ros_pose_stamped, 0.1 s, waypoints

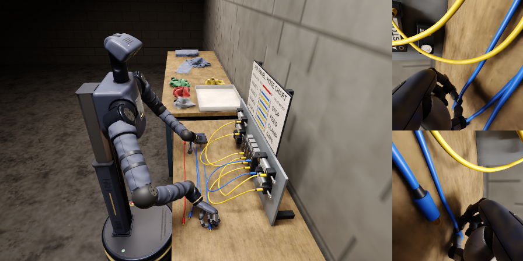R 451 -413 1, -2 -68 -73, 100 -3 1, 2, tips 18 35 106, 18 59 107, 7 43 70, -10 40 62, -21 40 55. L 463 245 29, -1 68 -73, -100 -1 0, 2, tips 17 -34 107, 18 -58 109, 6 -45 63, -10 -43 56, -22 -42 50. Base. Camera 320 -1067 989, 7 84 -54, 100 -7 1
right_pose: {position: {x: 0.4512, y: -0.4125, z: 0.0013}, orientation: {x: 0.670, y: 0.647, z: -0.260, w: 0.256}}
right_gripper: {position: 0.0017}
right_thumb: {thumb_x: 0.0175, thumb_y: 0.0346, thumb_z: 0.1057}
right_index: {index_x: 0.0182, index_y: 0.0593, index_z: 0.1075}
right_middle: {middle_x: 0.0068, middle_y: 0.0434, middle_z: 0.0695}
right_ring: {ring_x: -0.0097, ring_y: 0.0399, ring_z: 0.0615}
right_little: {little_x: -0.0208, little_y: 0.0399, little_z: 0.0554}
left_pose: {position: {x: 0.4626, y: 0.2453, z: 0.0294}, orientation: {x: -0.663, y: 0.654, z: 0.260, w: 0.256}}
left_gripper: {position: 0.0025}
left_thumb: {thumb_x: 0.0165, thumb_y: -0.0341, thumb_z: 0.1069}
left_index: {index_x: 0.0183, index_y: -0.0583, index_z: 0.1086}
left_middle: {middle_x: 0.0061, middle_y: -0.0448, middle_z: 0.0629}
left_ring: {ring_x: -0.0101, ring_y: -0.0427, ring_z: 0.0555}
left_little: {little_x: -0.0219, little_y: -0.0419, little_z: 0.0503}
base: {forward: 0.0000, left: 0.0000, turn_left: 0.000}

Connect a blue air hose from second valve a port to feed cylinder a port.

right_pose: {position: {x: 0.4492, y: -0.4125, z: 0.0052}, orientation: {x: 0.670, y: 0.647, z: -0.260, w: 0.254}}
right_gripper: {position: 0.0000}
right_thumb: {thumb_x: 0.0205, thumb_y: 0.0553, thumb_z: 0.0923}
right_index: {index_x: 0.0233, index_y: 0.0382, index_z: 0.0930}
right_middle: {middle_x: 0.0068, middle_y: 0.0434, middle_z: 0.0665}
right_ring: {ring_x: -0.0097, ring_y: 0.0399, ring_z: 0.0585}
right_little: {little_x: -0.0200, little_y: 0.0391, little_z: 0.0551}
left_pose: {position: {x: 0.4631, y: 0.2451, z: 0.0292}, orientation: {x: -0.664, y: 0.655, z: 0.257, w: 0.255}}
left_gripper: {position: 0.0005}
left_thumb: {thumb_x: 0.0173, thumb_y: -0.0459, thumb_z: 0.1010}
left_index: {index_x: 0.0203, index_y: -0.0466, index_z: 0.1023}
left_middle: {middle_x: 0.0061, middle_y: -0.0446, middle_z: 0.0626}
left_ring: {ring_x: -0.0103, ring_y: -0.0430, ring_z: 0.0554}
left_little: {little_x: -0.0211, little_y: -0.0408, little_z: 0.0515}
base: {forward: 0.0003, left: 0.0000, turn_left: 0.001}
